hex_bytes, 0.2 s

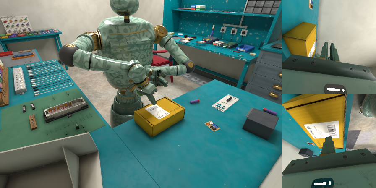R 64 468 666, 45 89 4, -57 25 78, 0. L 141 431 801, 43 -1 -90, 0 -100 1, 8. Base. Camera 578, 0 53 85, 100 1 0

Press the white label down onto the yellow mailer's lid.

82A7DA633800800800A2E8007FA8068008008008F8800800800
